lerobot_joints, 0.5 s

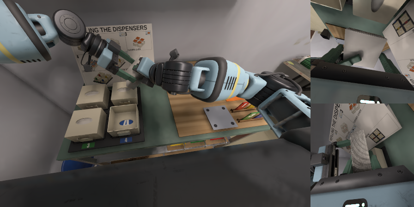R joints 99 30 -74 123 -154 71 115, 542 3 1031, 77 46 -45, 0 -70 -71, 38. L joints 134 33 -108 90 139 -49 129, 553 35 1034, 0 -70 -71, 100 1 -1, 110. Torso joints 408. Base. Head -8 55. Camera 185 -10 1302, 57 -8 -82, -14 -99 0
{"right_j1.pos": 99.2, "right_j2.pos": 29.7, "right_j3.pos": -74.5, "right_j4.pos": 123.4, "right_j5.pos": -153.8, "right_j6.pos": 70.7, "right_j7.pos": 115.4, "right_grip.pos": 34, "left_j1.pos": 133.8, "left_j2.pos": 32.9, "left_j3.pos": -108.0, "left_j4.pos": 89.6, "left_j5.pos": 138.5, "left_j6.pos": -48.7, "left_j7.pos": 129.0, "left_grip.pos": 100, "t1.pos": 407.7, "forward.pos": 0.0, "left.pos": 0.0, "turn_left.pos": 0.0, "pan.pos": -7.9, "tilt.pos": 54.9}

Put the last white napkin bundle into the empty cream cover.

{"right_j1.pos": 99.2, "right_j2.pos": 29.7, "right_j3.pos": -74.4, "right_j4.pos": 123.4, "right_j5.pos": -153.8, "right_j6.pos": 70.6, "right_j7.pos": 115.4, "right_grip.pos": 31, "left_j1.pos": 133.7, "left_j2.pos": 32.4, "left_j3.pos": -108.4, "left_j4.pos": 89.6, "left_j5.pos": 138.0, "left_j6.pos": -48.2, "left_j7.pos": 129.5, "left_grip.pos": 71, "t1.pos": 407.7, "forward.pos": 0.0, "left.pos": 0.0, "turn_left.pos": 0.0, "pan.pos": -7.9, "tilt.pos": 54.9}
